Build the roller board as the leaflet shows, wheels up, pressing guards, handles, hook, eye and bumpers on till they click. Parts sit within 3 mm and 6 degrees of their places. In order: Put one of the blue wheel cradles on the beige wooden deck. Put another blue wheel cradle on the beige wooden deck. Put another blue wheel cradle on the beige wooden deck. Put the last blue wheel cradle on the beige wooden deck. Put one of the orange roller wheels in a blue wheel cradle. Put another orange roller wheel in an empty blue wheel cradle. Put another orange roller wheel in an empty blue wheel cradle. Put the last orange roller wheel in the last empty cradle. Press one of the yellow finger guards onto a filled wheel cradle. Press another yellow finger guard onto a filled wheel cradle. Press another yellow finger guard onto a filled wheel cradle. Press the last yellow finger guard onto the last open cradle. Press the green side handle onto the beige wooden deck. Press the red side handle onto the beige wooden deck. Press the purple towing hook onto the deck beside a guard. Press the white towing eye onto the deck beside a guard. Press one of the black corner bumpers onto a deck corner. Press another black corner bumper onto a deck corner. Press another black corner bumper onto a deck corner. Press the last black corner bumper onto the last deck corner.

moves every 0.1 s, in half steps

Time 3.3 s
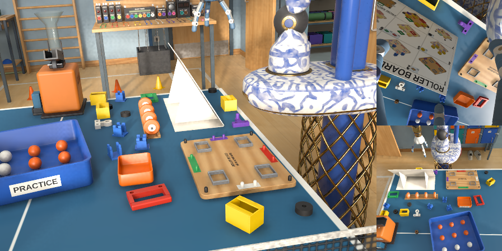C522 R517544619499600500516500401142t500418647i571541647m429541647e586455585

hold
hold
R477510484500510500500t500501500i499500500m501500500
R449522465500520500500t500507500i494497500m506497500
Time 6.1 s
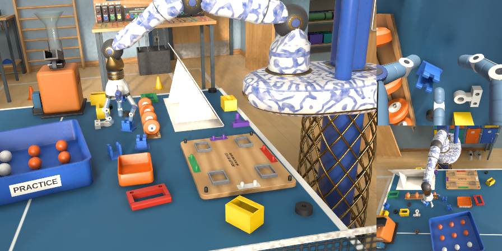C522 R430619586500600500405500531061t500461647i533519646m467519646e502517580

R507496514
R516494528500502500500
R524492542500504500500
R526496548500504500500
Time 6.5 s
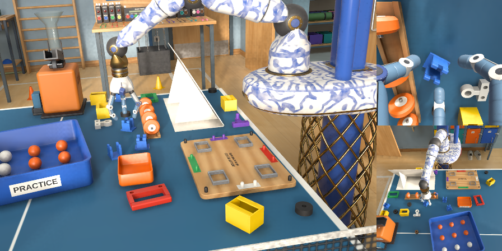C522 R434618592500600500405500533061t500461647i533519646m467519646e503513582

R521502541500504500500
R516508528
R509506516
hold
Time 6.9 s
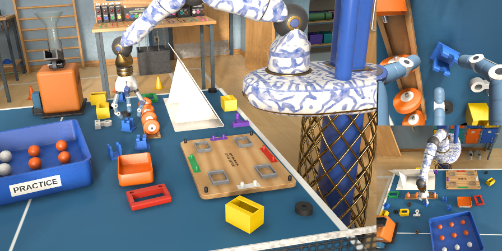C522 R436619598500600500406500534061t500461647i533519646m467519646e503511586

hold
hold
R499508491500498500500
R498518487500496500500
R498526489
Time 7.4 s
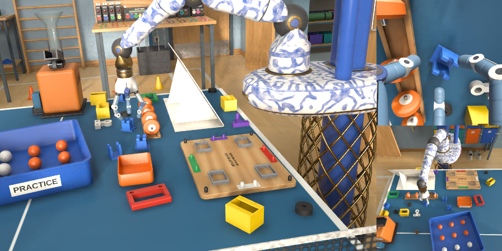C522 R436621596500600500405500533061t500461647i533519646m467519646e503513585

R499528496
R500528500
R500524500
R500520500
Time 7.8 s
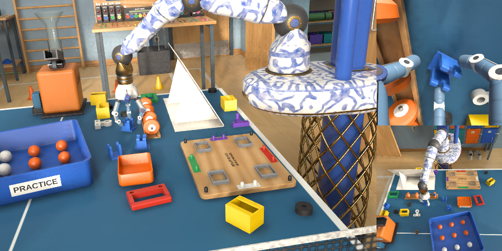C522 R436627596500600500405500532061t500461647i533519646m467519646e502517585

R500512500
R500506500
hold
hold
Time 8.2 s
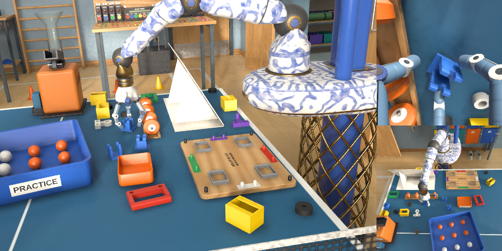C522 R436629596500600500405500532061t500461647i533519646m467519646e501518585

hold
Ri492495501m508495501
hold
Ri491495501m509495501
Ri490495499m510495499
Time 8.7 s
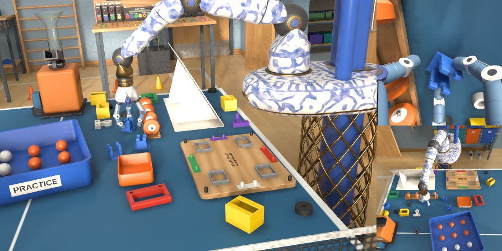C522 R436629596500600500405500532050t500461647i526514648m474514648e501518585

Ri489494498m511494498
Ri488494497m513495497
Ri488497498m512497498
Ri488499498
hold
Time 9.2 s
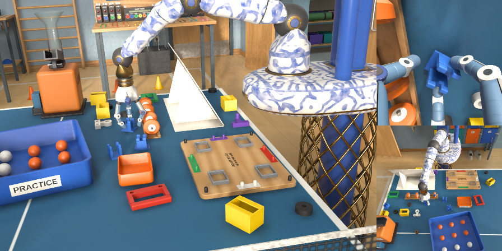C522 R436628596500600500405500532046t500461647i525511649m475511649e501518585

hold
R502474499499504498500
R504446495499508498500
R511422478499516498500
